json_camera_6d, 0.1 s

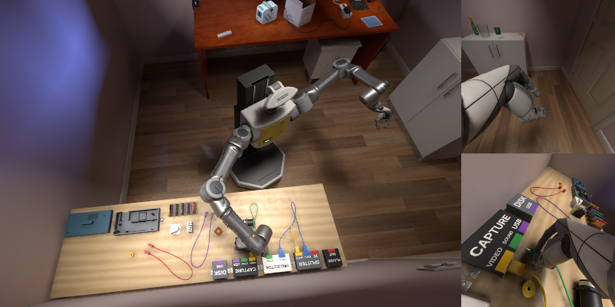R 74 539 1194, 11 60 79, -99 7 8, 0, tips 18 41 122, 21 62 124, 7 49 68, -11 46 61. L 915 -164 1275, 19 86 48, -96 27 -11, 16, tips 15 -28 134, 16 -74 136, 7 -47 80, -11 -43 71. Base. Camera 1335, -3 -45 -89
{"right": {"position": [0.074, 0.539, 1.194], "rotation": [0.006, 0.797, -0.604, -0.994, 0.068, 0.081], "gripper": 0.000, "thumb": [0.018, 0.041, 0.122], "index": [0.021, 0.062, 0.124], "middle": [0.007, 0.049, 0.068], "ring": [-0.011, 0.046, 0.061]}, "left": {"position": [0.915, -0.164, 1.275], "rotation": [0.220, 0.437, -0.872, -0.957, 0.270, -0.106], "gripper": 0.016, "thumb": [0.015, -0.028, 0.134], "index": [0.016, -0.074, 0.136], "middle": [0.007, -0.047, 0.080], "ring": [-0.011, -0.043, 0.071]}, "base": [0.000, 0.000, 0.000]}

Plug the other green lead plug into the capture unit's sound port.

{"right": {"position": [0.074, 0.544, 1.194], "rotation": [-0.004, 0.800, -0.600, -0.994, 0.063, 0.091], "gripper": 0.000, "thumb": [0.023, 0.054, 0.117], "index": [0.021, 0.050, 0.117], "middle": [0.007, 0.049, 0.069], "ring": [-0.011, 0.046, 0.061]}, "left": {"position": [0.915, -0.164, 1.275], "rotation": [0.220, 0.437, -0.872, -0.957, 0.269, -0.106], "gripper": 0.016, "thumb": [0.015, -0.028, 0.134], "index": [0.016, -0.072, 0.136], "middle": [0.007, -0.047, 0.080], "ring": [-0.011, -0.044, 0.071]}, "base": [0.000, 0.000, 0.000]}
